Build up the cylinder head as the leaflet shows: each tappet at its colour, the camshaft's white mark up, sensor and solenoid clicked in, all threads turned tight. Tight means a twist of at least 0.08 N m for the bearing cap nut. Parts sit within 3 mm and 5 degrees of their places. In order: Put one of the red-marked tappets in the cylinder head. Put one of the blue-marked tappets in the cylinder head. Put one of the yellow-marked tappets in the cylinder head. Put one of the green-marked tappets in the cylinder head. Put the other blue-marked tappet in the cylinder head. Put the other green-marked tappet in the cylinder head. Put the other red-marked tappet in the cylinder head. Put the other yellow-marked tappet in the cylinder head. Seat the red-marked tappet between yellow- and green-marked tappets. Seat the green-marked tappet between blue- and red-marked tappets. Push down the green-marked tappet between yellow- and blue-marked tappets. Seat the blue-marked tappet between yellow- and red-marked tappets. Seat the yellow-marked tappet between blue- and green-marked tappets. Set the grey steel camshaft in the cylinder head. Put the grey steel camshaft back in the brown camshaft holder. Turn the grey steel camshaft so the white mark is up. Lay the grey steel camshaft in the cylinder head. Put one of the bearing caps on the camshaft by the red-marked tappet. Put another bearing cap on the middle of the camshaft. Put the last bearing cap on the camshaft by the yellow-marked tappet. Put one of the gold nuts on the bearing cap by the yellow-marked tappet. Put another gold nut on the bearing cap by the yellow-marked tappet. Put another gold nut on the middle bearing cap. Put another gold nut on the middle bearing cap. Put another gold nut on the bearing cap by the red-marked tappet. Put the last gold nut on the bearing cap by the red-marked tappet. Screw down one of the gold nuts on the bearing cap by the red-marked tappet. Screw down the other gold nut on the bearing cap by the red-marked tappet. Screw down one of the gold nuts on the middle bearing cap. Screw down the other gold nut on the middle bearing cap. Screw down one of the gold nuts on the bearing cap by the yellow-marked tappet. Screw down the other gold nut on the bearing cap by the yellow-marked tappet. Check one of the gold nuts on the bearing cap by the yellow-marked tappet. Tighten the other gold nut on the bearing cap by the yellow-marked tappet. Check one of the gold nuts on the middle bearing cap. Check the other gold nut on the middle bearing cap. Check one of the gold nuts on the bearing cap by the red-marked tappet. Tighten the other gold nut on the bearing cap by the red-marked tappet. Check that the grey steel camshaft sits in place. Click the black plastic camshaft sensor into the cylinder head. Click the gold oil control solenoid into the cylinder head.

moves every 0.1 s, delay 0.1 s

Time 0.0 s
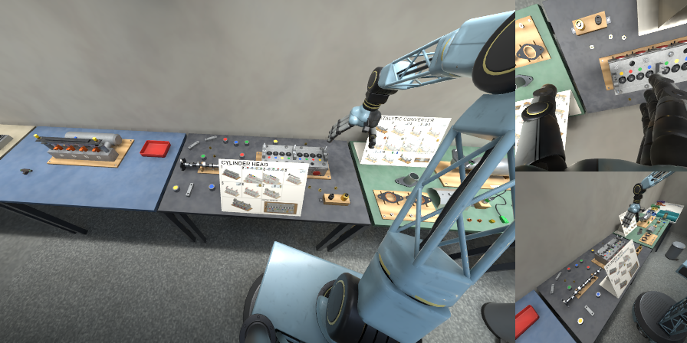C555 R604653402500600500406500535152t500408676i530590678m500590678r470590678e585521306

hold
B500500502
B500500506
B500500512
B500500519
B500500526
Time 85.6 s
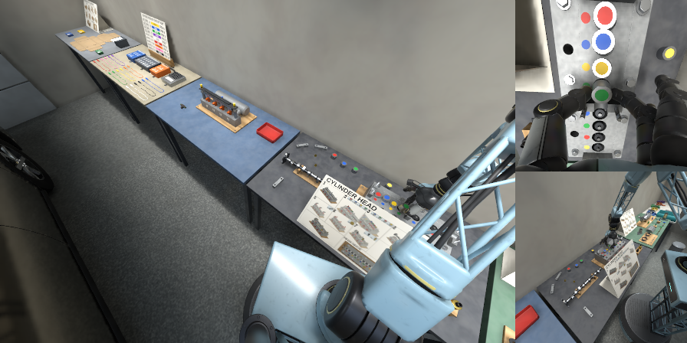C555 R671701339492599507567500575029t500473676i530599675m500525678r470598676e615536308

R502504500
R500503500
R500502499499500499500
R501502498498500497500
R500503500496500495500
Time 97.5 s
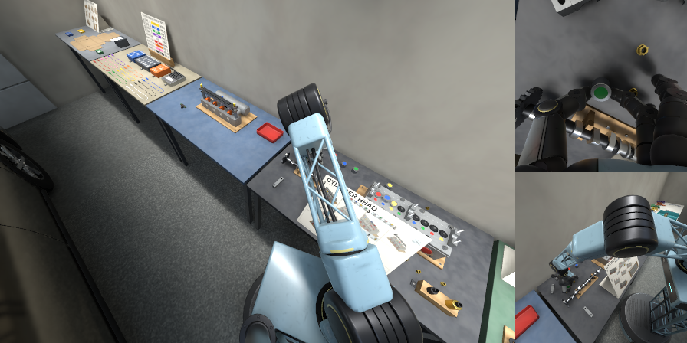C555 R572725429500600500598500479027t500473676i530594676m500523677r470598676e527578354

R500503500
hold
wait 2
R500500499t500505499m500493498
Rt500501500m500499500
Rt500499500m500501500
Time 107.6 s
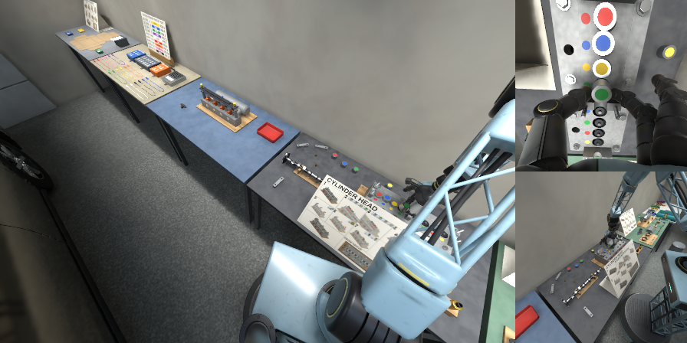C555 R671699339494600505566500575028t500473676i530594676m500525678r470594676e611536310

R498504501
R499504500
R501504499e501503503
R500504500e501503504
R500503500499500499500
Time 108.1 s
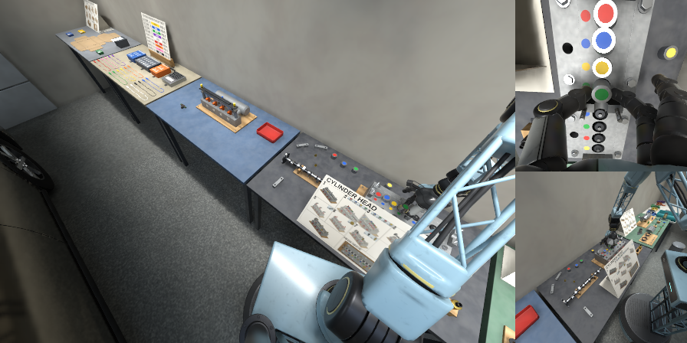C555 R671702339492599507566500575028t500473676i530594676m500525678r470594676e614538310

R502502498498500497500
R500502500496500495500
R498502502495500494500
R497503503496500496500
R498504501
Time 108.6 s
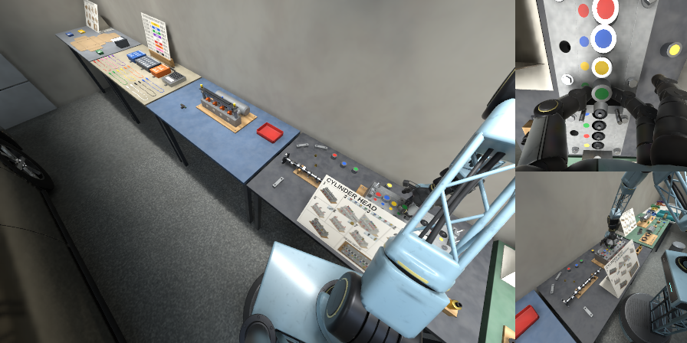C555 R671703339498600502567500575027t500474676i530594676m500525678r470594676e609539315

hold
R499504500
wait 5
R499505500
R499506500t500506498m500488496
Rt500502500m500496499
Rt500499500m500500501
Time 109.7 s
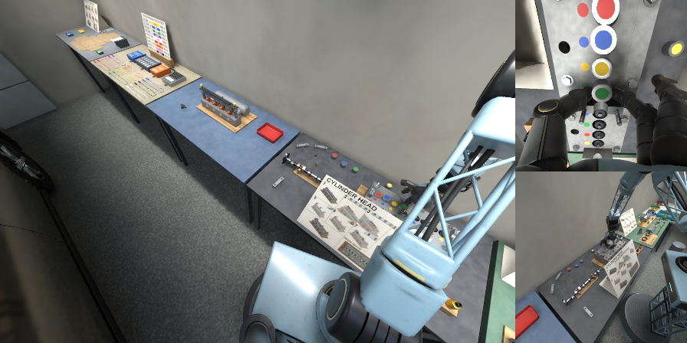C555 R671703339500600500567500575027t500474675i530594676m500525678r470594676e608539317

R499506501m500501500
Rt500498500
Rm500502500
Rt500496501m500504501
Rt500491501i500510495m500508501r500510495
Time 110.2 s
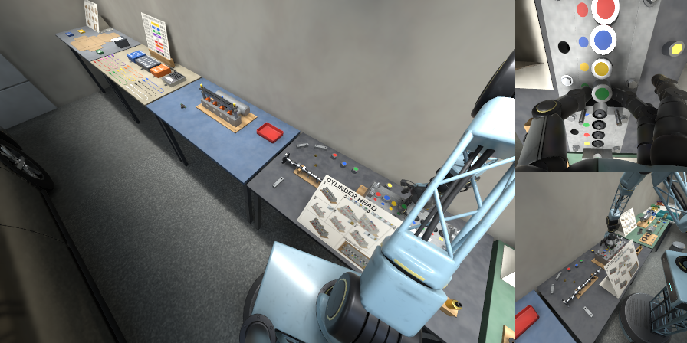C555 R671703339500600500567500575029t500474674i530594676m500526677r470594676e608539317

Rt500487501i500519489m500511501r500519489
Rt500486502i500520488m500512502r500520488
Rt500486502i500518488m500512502r500519488
Rt500488502i500512491m500510502r500513491
Ri500508494m500510502r500508494
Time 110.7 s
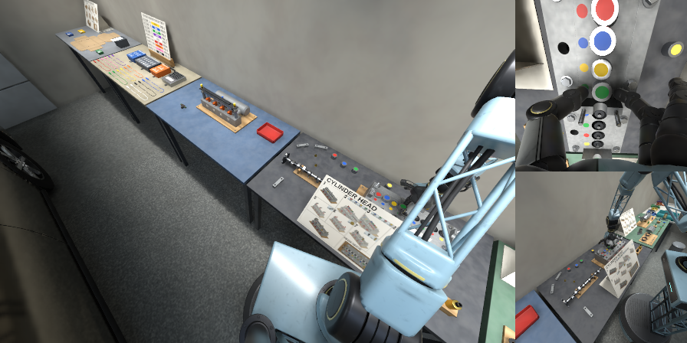C555 R671703339500600500567500575045t500465675i530618662m500533677r470619662e608539317

Rt500494502i500505496m500505502r500504496
Rt500500501i500501499m500498501r500501499
Rt500506500i500497503m500491499r500498502
Rt500510499i500493506m500486497r500495504
R499505499t500510498i500492506m500486497r500492506
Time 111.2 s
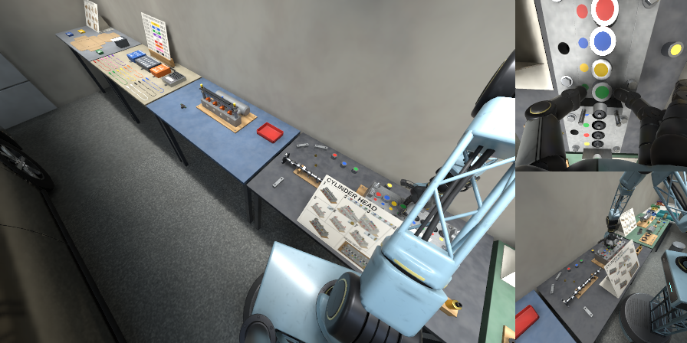C555 R671703339499600500567501575044t500463675i530622659m500530677r470621660e608539317

R500497501t500499501i500504497m500507502r500505496
R500488503501501499500m500511502
R496474507501504499500t500495501m500512502
R492466515500508500500m500505501
R486467529500517500500m500501500
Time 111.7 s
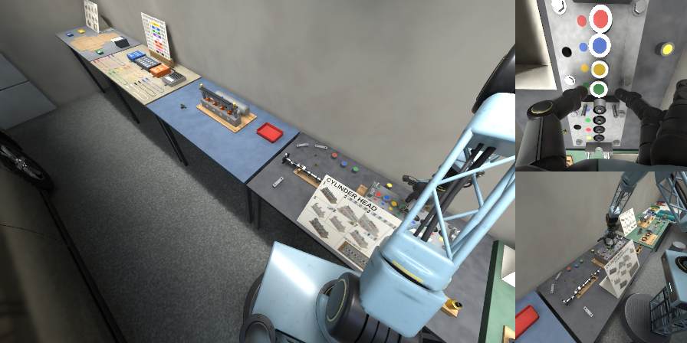C555 R670695341500600500570500572049t500464676i530624657m500536678r470623659e604536316

R481474541500526500500m500499500
R479482546500532500500
R479491545500535501500e463513528
R480497543500536501500e466518530
R481501541499537500500e469519528
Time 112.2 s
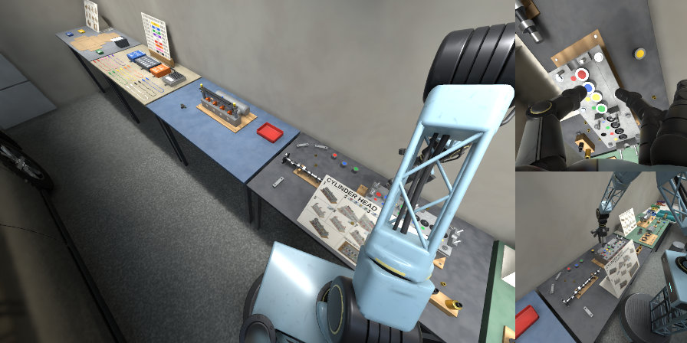C555 R660685363500600500597500525050t500463676i530624657m500536678r470623659e585535325

R482503539500538500500e471520527
R482505538500538500500e472522525
R482506538500538500500e474523524
R483506538500538500500e474525523
R483508537501537500500e475526522
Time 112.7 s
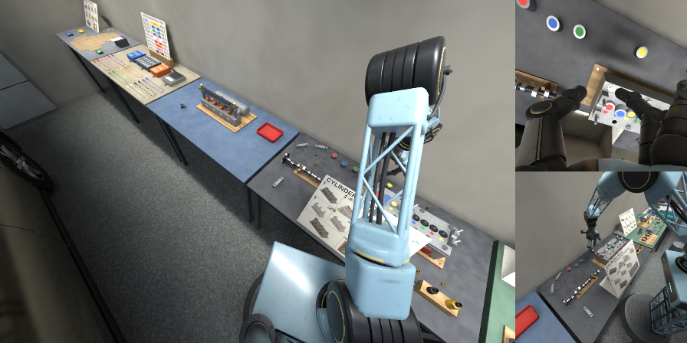C555 R650687384500600499589500454050t500463676i530624657m500536678r470623659e569547339

R483510537501536500500
R483511537500536500500
R483513538500535500500
R481518540501534500500
R480524543501533500500
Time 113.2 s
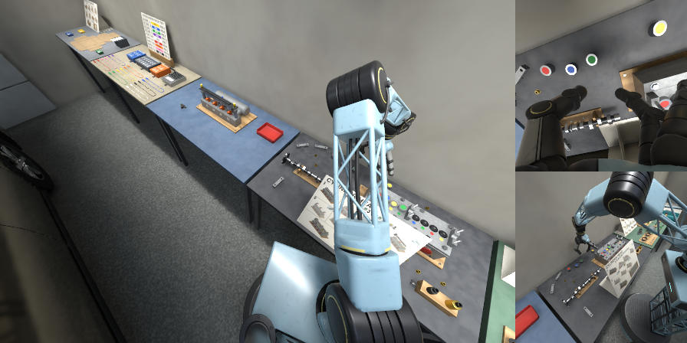C555 R641693405500600499540499408050t500463676i530625657m500536678r470623659e557563351

R481529540501528500500e486541518
R484533534501521500500
R489532523501513500500
R495530514501507500500
R498525507501503500500
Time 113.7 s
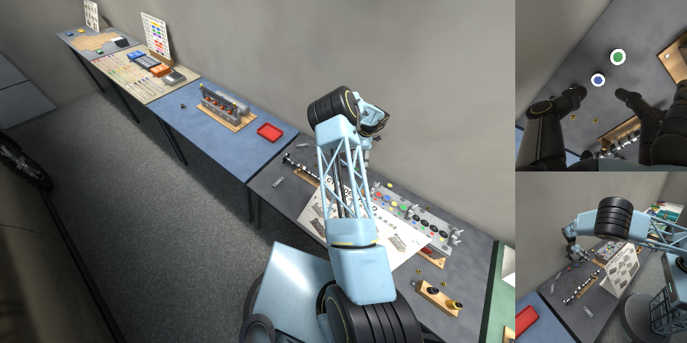C555 R632709422500600499499499400050t500463676i530625657m500536678r470623659e551583359

R499518503
R500510501
hold
hold
R500500499500501500500
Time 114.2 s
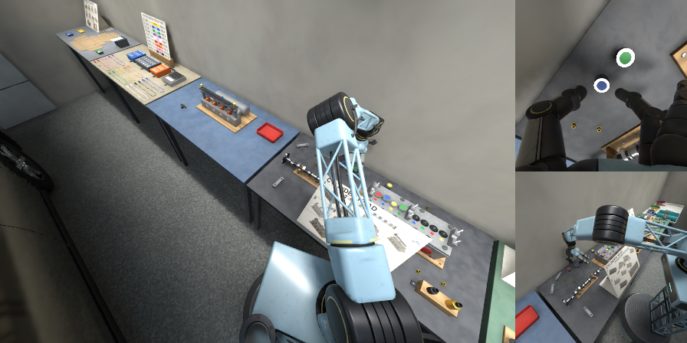C555 R632716424500600500498500400050t500463676i530625657m500536678r470623659e552589361

hold
R500500500
hold
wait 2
R497508499500496500500
R494516499500493500500
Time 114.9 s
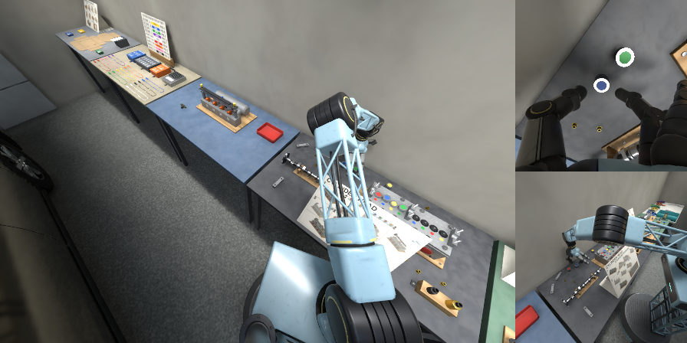C555 R632716424500600500498500400050t500463676i530625657m500536678r470623659e552589361

R496523499
R499524500e500517504
R500519500
R499511500
hold
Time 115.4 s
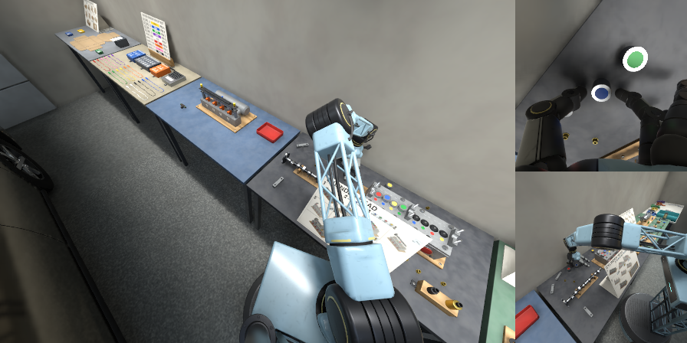C555 R630727423500600500503500400050t500463676i530625657m500536678r470623659e553595363

hold
R500500500t500501500m500498500
Rt500505500m500495500
Rt500508500m500491500
Rt500511500m500489500
Rt500508500m500493500
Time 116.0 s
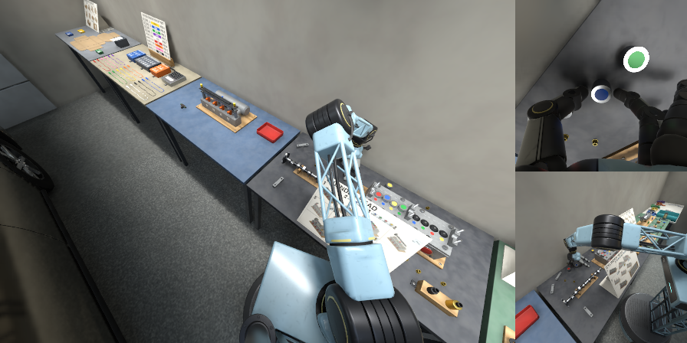C555 R630727423500600500503500400041t500466676i530625657m500531678r470623659e553596363

Rt500503499i500499501m500495498r500501499
Rt500505498i500493506m500490496r500498502
Rt500507498m500487496r500493505
Rt500508498i500492506r500491507
Rt500508498i500492506r500492506
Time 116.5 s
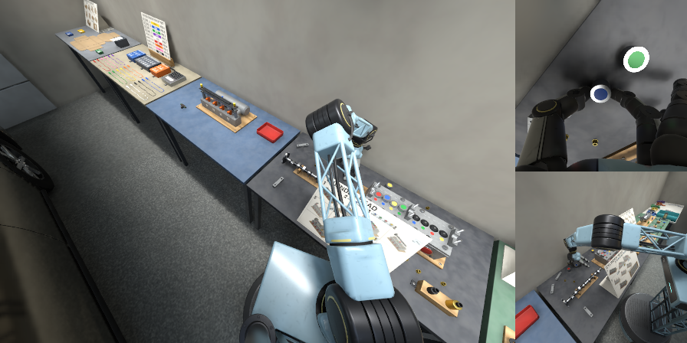C555 R630727423500600500503500400028t500472675i530620661m500524677r470619662e553596363

Rt500509498i500492506m500488497r500496503
Ri500492505m500487496
Ri500492505
R500498500t500509497i500492505r500499500
R500492499i500492505m500486495
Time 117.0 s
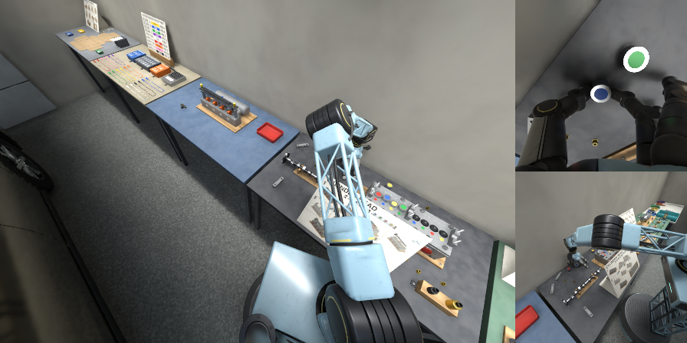C555 R630727423500600500503500400028t500473676i530607670m500524678r470609670e553596363

R501483499i500493504
R501471497r500495503
R503462495r500493504
R506453490500501500500e494470491
R510448483500503500500i500498501e494465488
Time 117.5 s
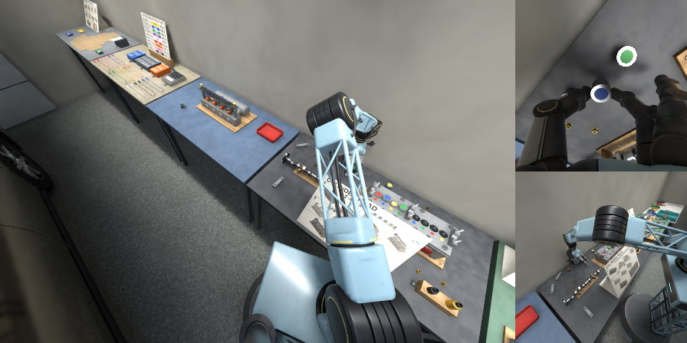C555 R630716422500600500503500400027t500473675i530599675m500524678r470603673e552587361

R513448475500504500500r500498501e496463486
R518451468499505500500
R521457462499507500500
R524463457499509500500r500498501
R527469453499511500500
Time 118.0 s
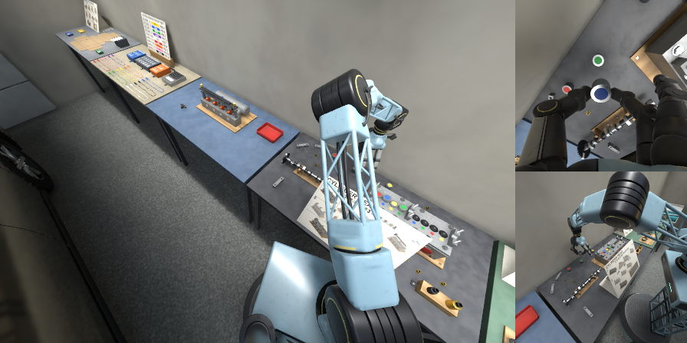C555 R638689408500600501495501400027t500473675i530597676m500524678r470600675e550568353

R528475450499513501500e509480489
R529480449499514501500
R529485448499514500500
R530488447499515500500
R530491446499515500500
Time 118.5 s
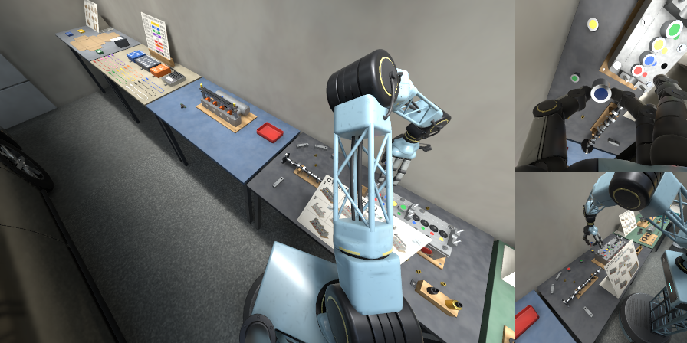C555 R653676381500600501471501404027t500473675i530597676m500524678r470598675e555555346

R530494446499515500500e518495496
R530497446499515500500e520498497
R530502447499514500500e525500497
R530507447499512500500e528502498
R528515450499511500500e531506500
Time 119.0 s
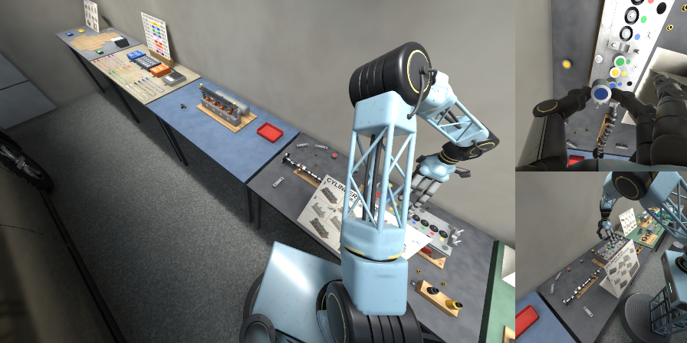C555 R670674352500600501446500416027t500473675i530597676m500524678r470598675e567552343

R525523455500509500500e532511501
R519531464500506500500e530515503
R514534475500504499500
R508532485499502499500
R504528492
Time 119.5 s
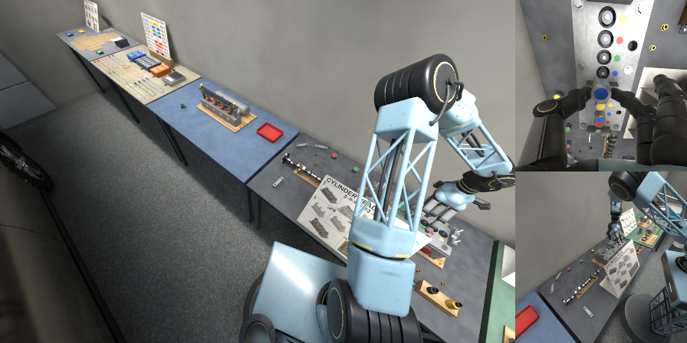C555 R682688330499600501434500425027t500473675i530597676m500524678r470598675e584558343

R501521497
R500514499
R500507499
hold
hold
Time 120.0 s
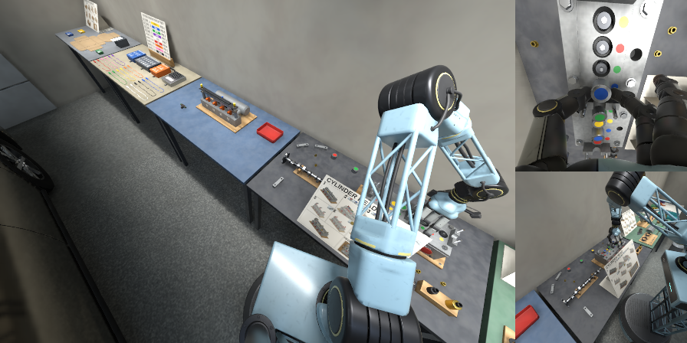C555 R683698328500600500434500425027t500473675i530597676m500524678r470598675e589563345

hold
hold
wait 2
R497502504496501496500
R494504507493501492500
R494505507495500494500
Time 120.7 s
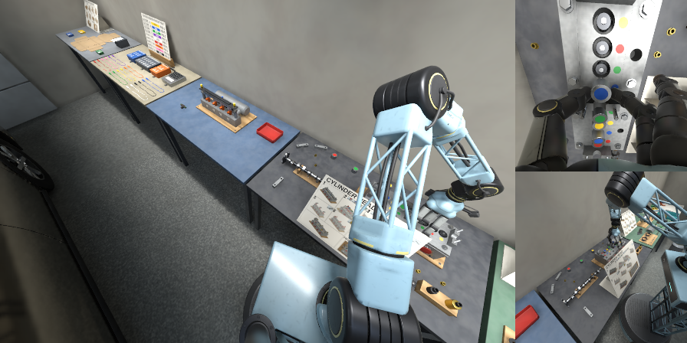C555 R682699329504600496433500426027t500473675i530597676m500524678r470598675e586564347

R498505502498500497500
R502505498
R500505500e500506503
R499504501
R500503500
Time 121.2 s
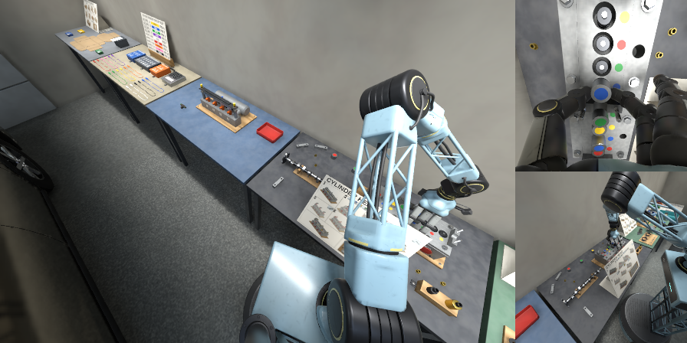C555 R681702330508599493433500426027t500473675i530597676m500524678r470598675e581568350

R500502500501500501500
R499501501503500503500
R500502500505500505500
R502502498505499506500
R502502498504499505500
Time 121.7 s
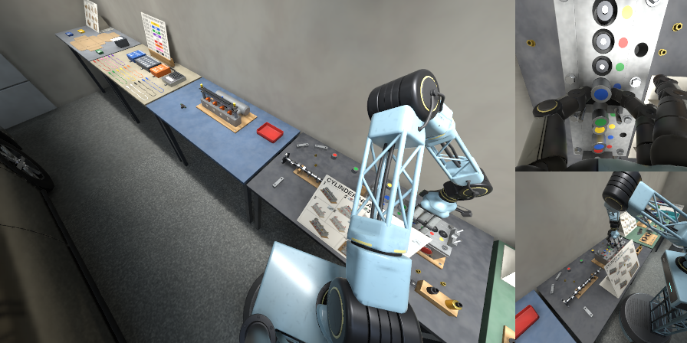C555 R681703330503600498433500426027t500473675i530597676m500524677r470598675e585567348

R501503499501500502500
hold
hold
hold
hold
hold
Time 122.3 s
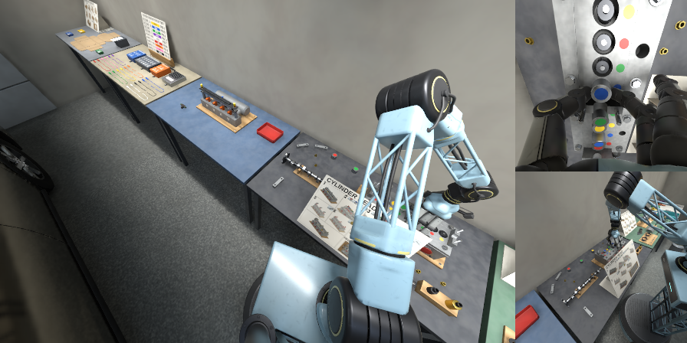C555 R682703330500600500433500425027t500473675i530597676m500524677r470598675e589566347

R500499500
R500496500
R500494500
R500493499
hold
R500498500
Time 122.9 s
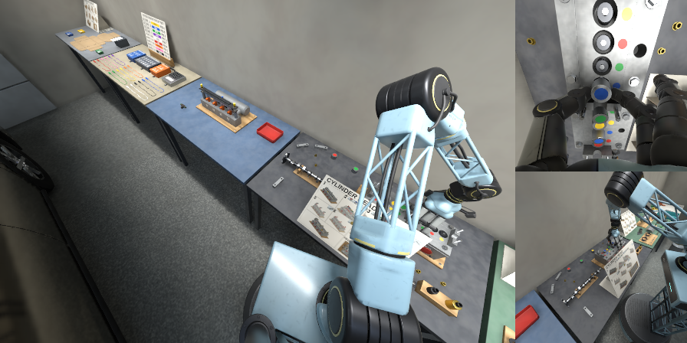C555 R682700329500600500433500425027t500473675i530597676m500524677r470598675e588564346

hold
hold
hold
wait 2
R500492500
R499482500
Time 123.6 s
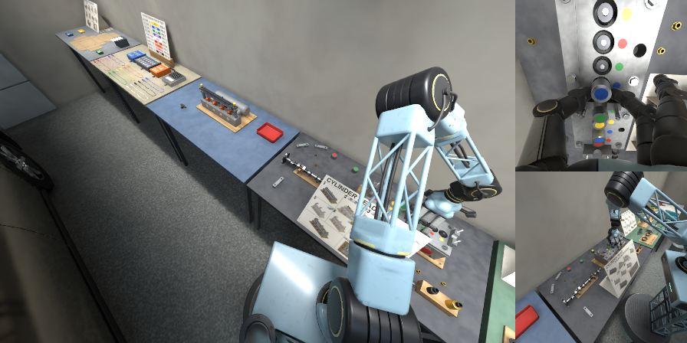C555 R682700330500600500433500425027t500473675i530597676m500524677r470598675e588564346

R498470501e488485495
R497461504e484482493
R496451509500499500500e479477491
R492446514500498500500e474475490
R486449525500496500500e470478491
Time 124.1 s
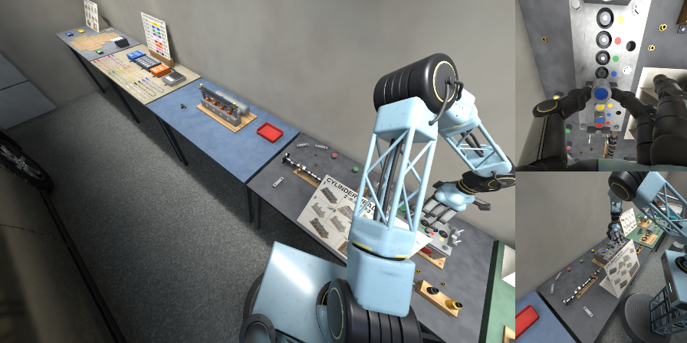C555 R681683331500600500434500425027t500473675i530597676m500524677r470598675e580555342

R480457536500494501500e468483493
R475472546500492501500m500487496r500499500
R472489552499489500500
R471504555499488500500
R470514555500487501500r500498501
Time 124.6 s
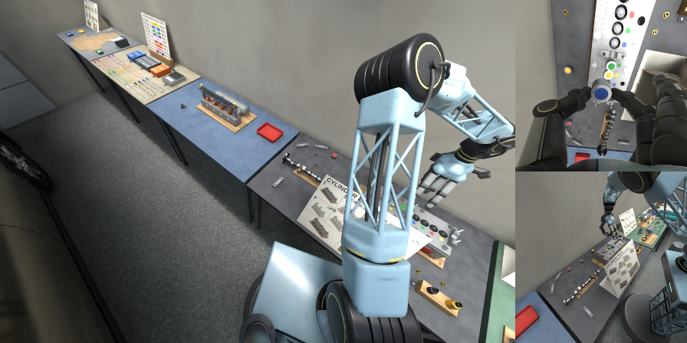C555 R670664352500600500444500417027t500473675i530597676m500524678r470597676e564547340

R471520552501487501500e483514511
R472524550501487500500
R473528550501487500500
R473530549501487500500
R474530548501487500500
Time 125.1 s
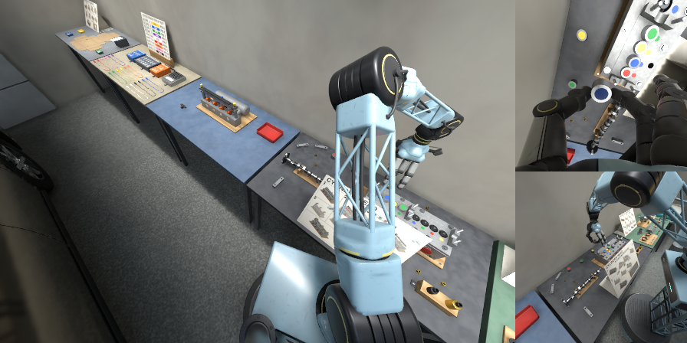C555 R654675380500600499465499406027t500473675i530597676m500524678r470595676e555556346

R474531547501488500500e491525514
R475533546501489500500e491529515
R476536546501490500500
R476539543501491500500
R478541540501493500500
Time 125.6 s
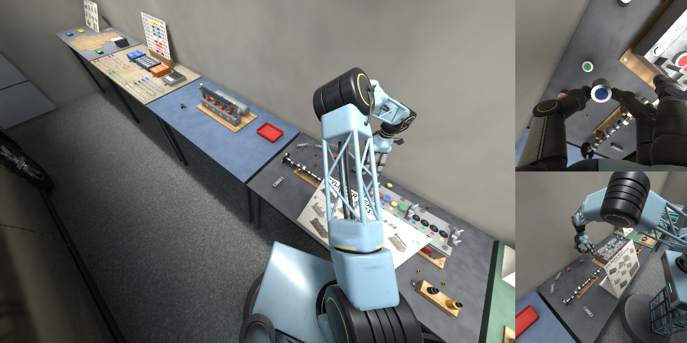C555 R640693405500600499487499401027t500473675i530597676m500524678r470595676e551570354

R482542533501495500500
R486541526501496500500
R491537518e500528509
R495532511502499500500
R498525505
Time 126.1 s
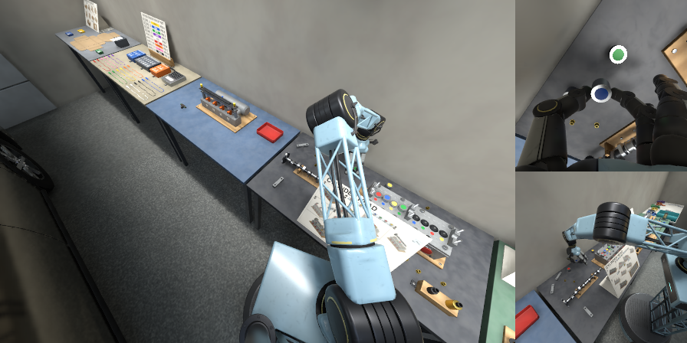C555 R630715422499600499496498400027t500473675i530597676m500524678r470595677e551588361

R501518501
R501512500
R500510500
R500508500
R500506499
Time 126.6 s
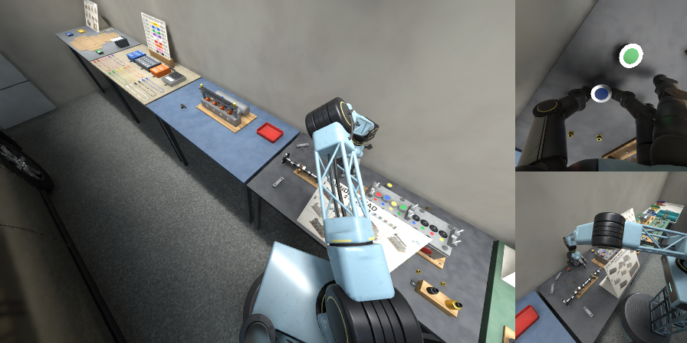C555 R630725423499600500497500400027t500473675i530597676m500524678r470595677e552594363

R500504500
R500503500
hold
hold
hold
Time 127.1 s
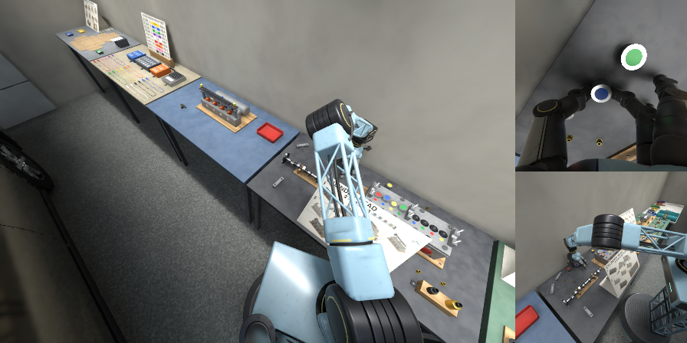C555 R630727423499600500497500400027t500473675i530597676m500524678r470595677e553596363

Rt500504499m500493498
Rt500499500m500499500
Rm500501500
hold
Rt500499500m500501500
hold
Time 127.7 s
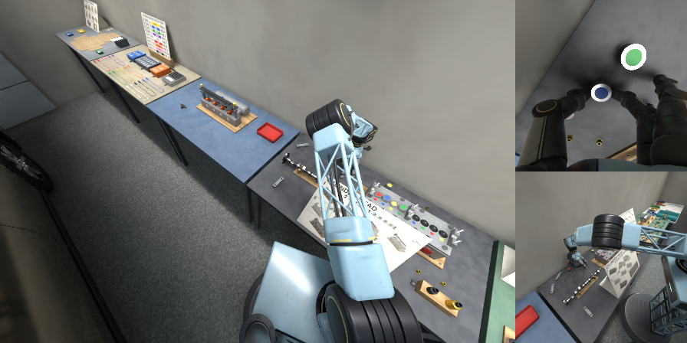C555 R630727423499600500497500400031t500472675i530597676m500526678r470595677e553596363

Rt500495500i500502499m500505500r500502499
Rt500491500i500514492m500509500r500515491
Ri500520487r500518489
Ri500520487r500519488
Ri500514489r500516489
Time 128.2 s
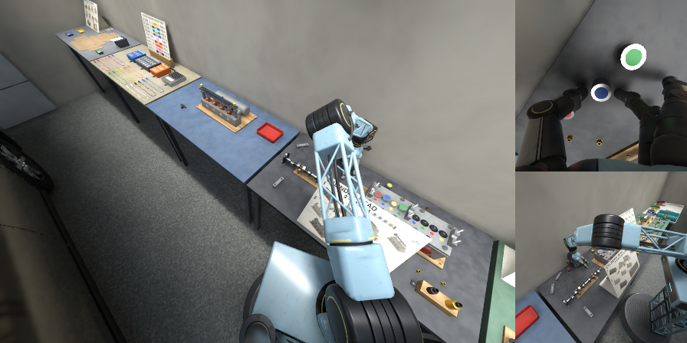C555 R630727423499600500497500400047t500464676i530612667m500534678r470609668e553596363

Ri500508493r500511492
Ri500505496r500507494
hold
hold
R500494500
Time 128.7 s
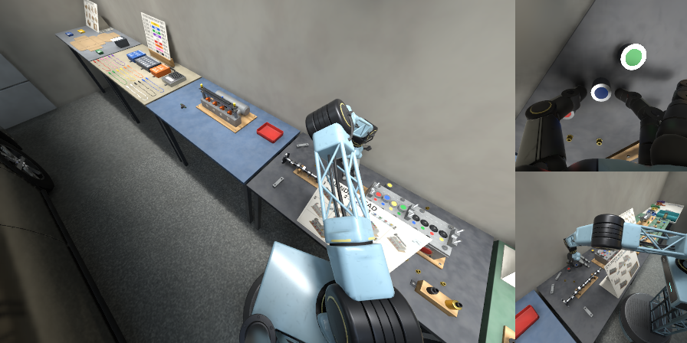C555 R630727423499600500497500400049t500463676i530625657m500535678r470624658e553596363

R500488500
R500481499500504500500
R500478499500508500500
R500477500500507500500e492491497
R501481500500505500500e493494498
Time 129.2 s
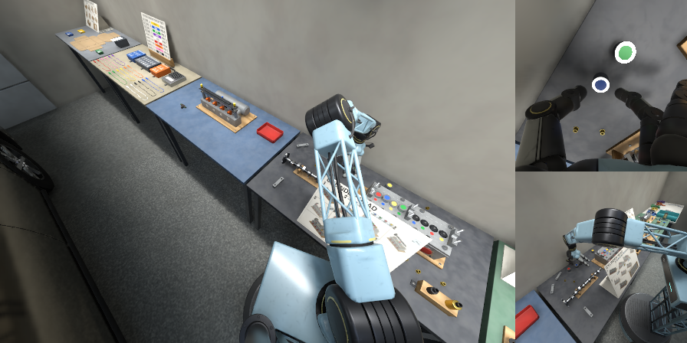C555 R630719423500600501489500401049t500462675i530624657m500535678r470624657e551591362

R500492500499503500500e497498499
R501500500
R500503500
hold
hold
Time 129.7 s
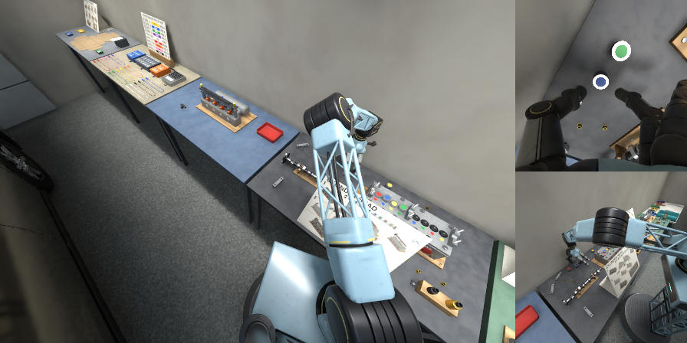C555 R630715423500600500486500401049t500462675i530624657m500535678r470624657e550590361

hold
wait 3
R503508500
R504516500
R503522500
R502522500
